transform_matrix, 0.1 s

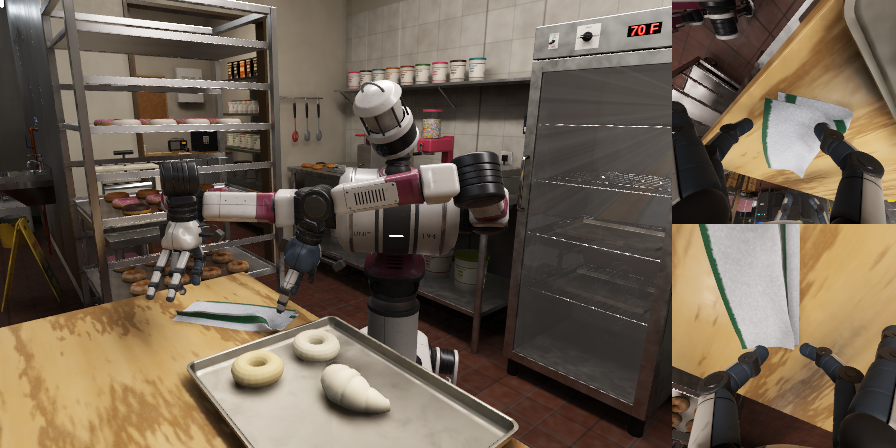R 462 -455 983, 0 0 -100, 99 -11 0, 36, tips 0 -27 145, 23 102 129, 0 26 147, -23 102 129. L 425 -238 946, -4 -32 -95, 100 -8 -1, 71, tips 0 45 145, 23 -103 129, 0 -44 147, -23 -101 131. Camera 1336 -10 1350, -96 -13 -24, -13 99 0
right matrix: 0.113 0.994 -0.001 0.462 0.994 -0.113 0.002 -0.455 0.002 -0.001 -1.000 0.983; gripper: 0.036; thumb: 0.000 -0.027 0.145; index: 0.023 0.102 0.129; middle: 0.000 0.026 0.147; ring: -0.023 0.102 0.129
left matrix: 0.074 0.997 -0.037 0.425 0.943 -0.083 -0.324 -0.238 -0.326 -0.011 -0.945 0.946; gripper: 0.071; thumb: 0.000 0.045 0.145; index: 0.023 -0.103 0.129; middle: 0.000 -0.044 0.147; ring: -0.023 -0.101 0.131

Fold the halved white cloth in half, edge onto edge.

right index: 0.023 0.102 0.130; ring: -0.023 0.103 0.129
left matrix: 0.109 0.994 -0.016 0.442 0.940 -0.109 -0.323 -0.241 -0.323 0.020 -0.946 0.943; gripper: 0.073; thumb: 0.000 0.046 0.145; ring: -0.023 -0.103 0.129
